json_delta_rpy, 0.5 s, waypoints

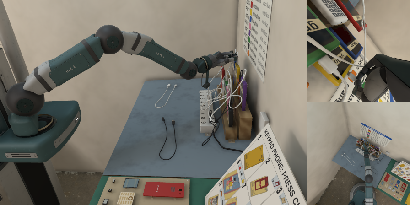R 801 413 252, 98 -10 14, 10 99 3, 0, tips 16 40 107, 19 52 109, 6 45 63. Base. Camera 610 -655 606, -17 87 -46, 99 13 -11

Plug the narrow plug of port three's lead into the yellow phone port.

{"arm": {"position": {"x": 1.0, "y": -1.8, "z": -15.9}, "rotation": {"roll": -0.4, "pitch": 0.6, "yaw": 0.0}, "grip": 0.01, "thumb": {"thumb_x": 4.2, "thumb_y": 18.5, "thumb_z": -13.4}, "index": {"index_x": 4.2, "index_y": -17.5, "index_z": -13.4}, "middle": {"middle_x": 0.0, "middle_y": 0.1, "middle_z": 0.0}}}
